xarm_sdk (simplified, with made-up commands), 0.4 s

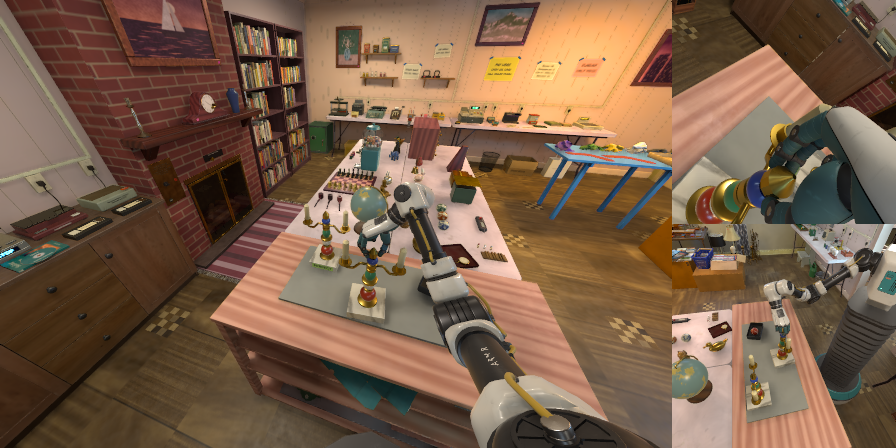R 520 -345 1065, 0 0 -100, 45 89 0, 24, tips 15 24 124, 24 63 126, 7 62 126, -10 40 66, -22 39 60. Base. Camera 76 -37 1556, 75 -31 -58, -38 -93 0
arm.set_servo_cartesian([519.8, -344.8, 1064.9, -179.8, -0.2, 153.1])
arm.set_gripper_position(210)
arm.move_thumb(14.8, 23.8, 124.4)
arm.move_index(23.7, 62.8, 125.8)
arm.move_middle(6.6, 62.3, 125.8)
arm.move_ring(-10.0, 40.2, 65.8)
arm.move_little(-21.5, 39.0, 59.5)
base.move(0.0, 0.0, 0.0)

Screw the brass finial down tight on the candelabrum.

arm.set_servo_cartesian([518.7, -346.1, 1064.8, -179.9, 0.0, 102.0])
arm.set_gripper_position(56)
arm.move_thumb(16.8, 37.8, 121.4)
arm.move_index(23.0, 52.8, 122.9)
arm.move_middle(5.6, 57.3, 122.9)
arm.move_ring(-10.0, 40.2, 61.2)
arm.move_little(-20.4, 39.0, 56.2)
base.move(0.0, -0.1, 0.0)
